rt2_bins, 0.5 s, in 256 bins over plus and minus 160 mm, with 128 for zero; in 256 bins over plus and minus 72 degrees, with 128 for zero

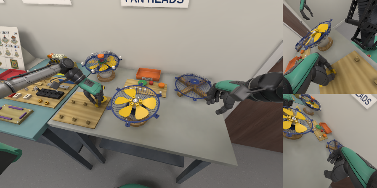R 427 -174 172, 0 0 -100, 90 43 0, 30, tips 15 24 125, 21 69 126, 4 70 126, -12 70 122, -27 72 109. L 444 341 39, -6 0 -100, -2 100 0, 1, tips 15 -34 124, 17 -58 125, 6 -43 70, -9 -40 62, -21 -40 56. Base. Head 13 42. Camera 110 19 512, 68 17 -72, 22 -97 -2

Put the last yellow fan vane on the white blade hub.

0 128 128 128 128 128 128 175 128 128 128 128 128 128 128 128 128 128 128 128 128 128 128 128 128 140 128 128 128 255 128 128 128 128 128 128 128 128 124 127 127 126 127 127 125 128 128 128 128 128
